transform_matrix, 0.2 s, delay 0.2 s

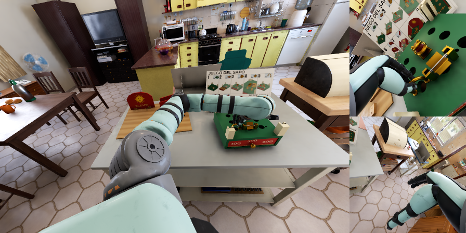R 445 -121 534, 0 0 -100, 100 0 0, 81, tips 13 -10 103, 18 89 104, 3 90 105. L 533 353 134, -5 5 -100, -46 -89 -3, 3, tips 13 -29 104, 18 -45 105, 4 -45 106. Base. Head 64 36. Camera 100 79 575, 27 73 -63, 89 -44 -12
right matrix: 0.000 1.000 0.003 0.445 1.000 0.000 -0.002 -0.121 -0.002 0.003 -1.000 0.534; gripper: 0.081; thumb: 0.013 -0.010 0.103; index: 0.018 0.089 0.104; middle: 0.003 0.090 0.105
left matrix: 0.888 -0.458 -0.046 0.533 -0.456 -0.888 0.054 0.353 -0.065 -0.027 -0.997 0.134; gripper: 0.003; thumb: 0.013 -0.029 0.104; index: 0.018 -0.045 0.105; middle: 0.004 -0.045 0.106
base: 0.000 0.000 0.000
head: 1.118 0.632

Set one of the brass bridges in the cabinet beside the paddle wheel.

right matrix: 0.000 1.000 0.003 0.444 1.000 0.000 -0.003 -0.121 -0.002 0.003 -1.000 0.534
left matrix: 0.888 -0.458 -0.045 0.534 -0.456 -0.888 0.054 0.352 -0.065 -0.028 -0.997 0.133; thumb: 0.013 -0.028 0.104; index: 0.018 -0.046 0.105; middle: 0.004 -0.046 0.106
base: 0.000 0.000 -0.001
head: 1.115 0.632
